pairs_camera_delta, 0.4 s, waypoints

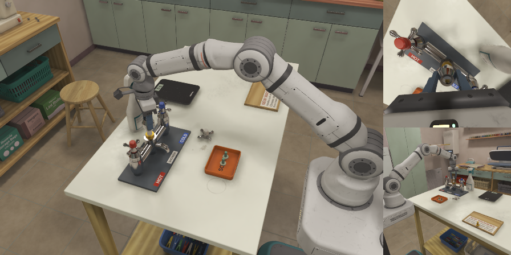R -160 -20 1134, 1 75 66, -39 -61 69, 44. Base. Camera 900, -1 -75 -66

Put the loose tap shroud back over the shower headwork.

position x=+1 y=+27 z=+24 grip=-5 | base forward=+0 left=+0 turn_left=+0.0
